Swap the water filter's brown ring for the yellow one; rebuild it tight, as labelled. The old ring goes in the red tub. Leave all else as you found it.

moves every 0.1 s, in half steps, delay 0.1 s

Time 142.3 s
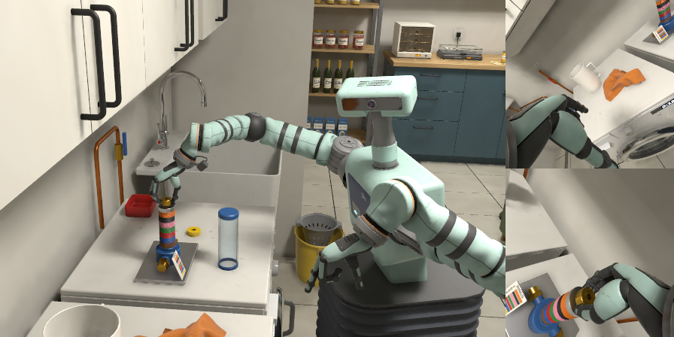C521 R442656598501600501407501463022t512522605i520556605m505556605e501626671 L539640470500600500599500516061t513510603i513411604m505463563e625632462

R502496501497394501500
R502498501498394499500
R502498501500394500500
R503498499500396500500t500519494
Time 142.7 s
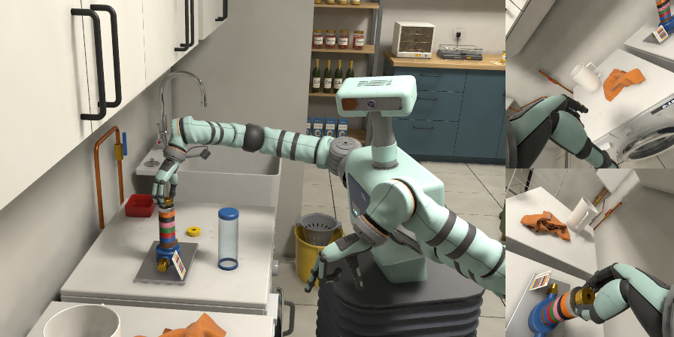C521 R441656598501600501454501411022t513522605i520556605m505556605e499633669 L539639470500600500599500516061t513510603i513411604m505463563e625632462

R503498499500400500500
R504494500500424500500
R505490498500464500500
R504488500
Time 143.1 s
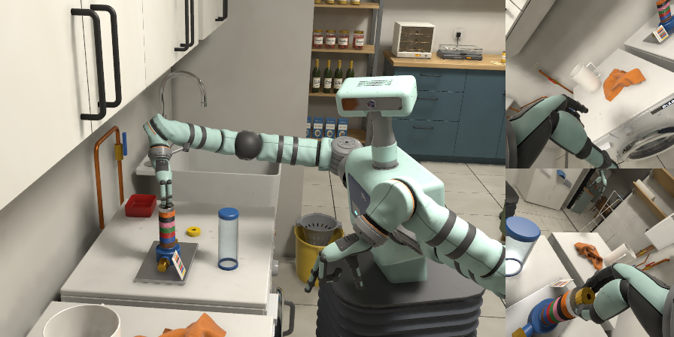C521 R441656598500600500522500402022t513522605i520556605m505556605e497632651 L539640469500600500599500516061t513510603i513411604m505463563e625632462

Rt498519494
hold
hold
R505490498500498500500t499510498i500496499m500496499
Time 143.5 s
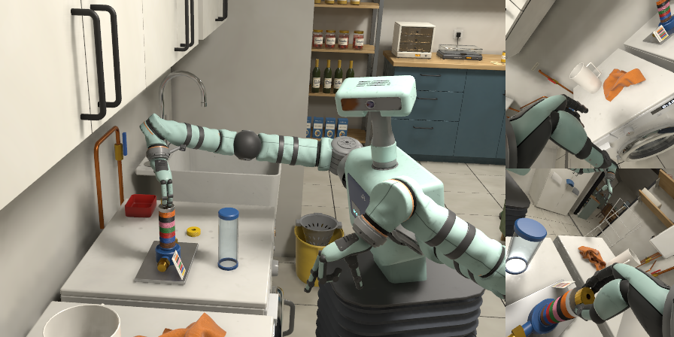C521 R441656598500600500525500403022t513522605i520556605m505556605e497631649 L539639470500600500599500516061t513510603i513411604m505463563e625632462

R504492500500502500500t501500500i500501500m500499500
R504494500500536500500t500499500m500501500
R504496502500574500500t500499500i500502500m500502500
R505500504500596500500t500500499i500502500m500503500
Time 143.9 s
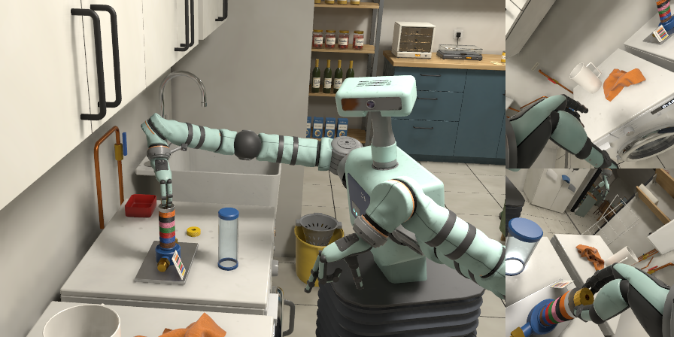C521 R441656598500600500515500401025t513519605i520557605m505556605e497632653 L539640469500600500599500516061t513510603i513411604m505463563e625632462

R503500503500606500500t501499500i500503500m500503500
R503498503498608499500t500495500i500505500m500505500
R504498502497606501500t500496500
R503498499497608501500
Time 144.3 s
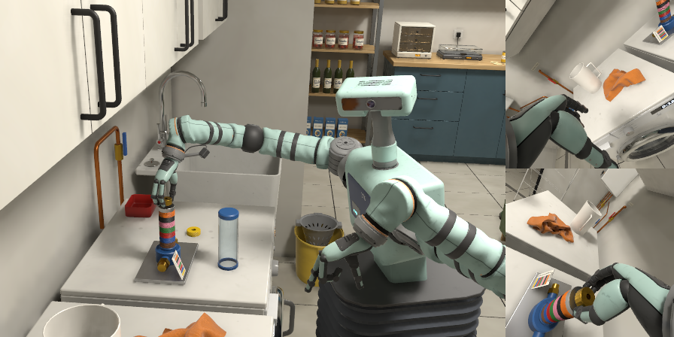C521 R442656598501600501433501425033t513516605i520562605m505561605e501629672 L539639470500600500599500516061t513510603i513411604m505463563e625632462

R502496501498608499500
R501496503498608499500t500501500
R502496501500610500500t500501500
R501496503500610500500
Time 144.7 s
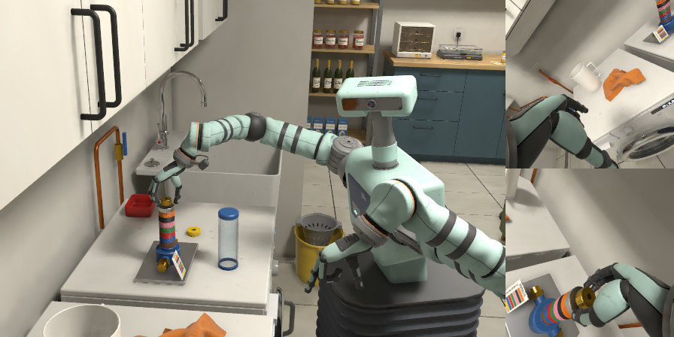C521 R442657598501600499400501498035t513515605i520563605m505563605e500618663 L539640469500600500599500516061t513510603i513411604m505463563e625632462

R503496503500610500500t500502500i500499500m500499500
R503496503502610501500t500506500i500495500m500495500
R504496502503608499500
R506494500500576500500t500505500i500495500m500495500
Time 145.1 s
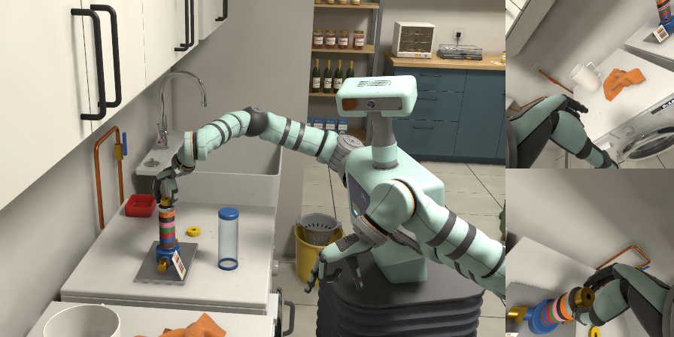C521 R441657599500600499424500565032t513517605i520562605m505562605e501611647 L539640469500600500599500516061t513510603i513411604m505463563e625632462

Rt500500499i500495500m500495500
R503496503500502500500t500499500i500495500m500495500
R502498505501494498500t500505499i500497499m500498499
R504498502500494500500t501514497i499496498m500496498
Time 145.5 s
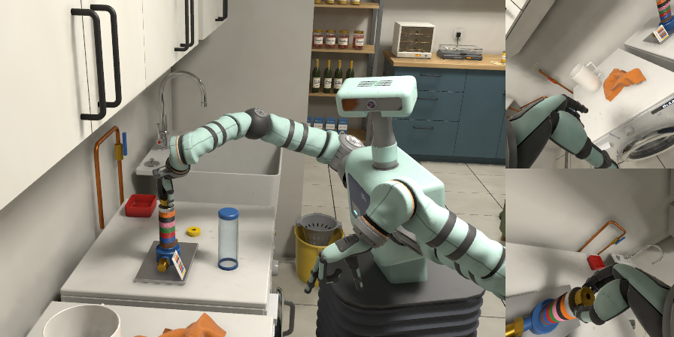C521 R442656598499600500449500586025t513519604i520557606m505556606e502610637 L539640469500600500599500516061t513510603i513411604m505463563e625632462

R504496500500492500500t502522494i499494498m500494497
R502496501500464500500i499492498
R501498503500424500500i499490497m500492497
R500496504498400499500
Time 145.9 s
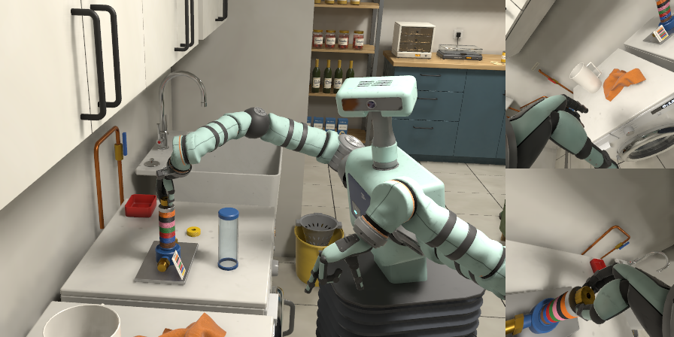C521 R442656598500600500438500578021t512523604i520557605m505556605e501610641 L539640469500600500599500516061t513510603i513411604m505463563e625632462

R499496502498394499500i498489497
R500496500500394500500
R501496498500394500500
R501496498498394499500
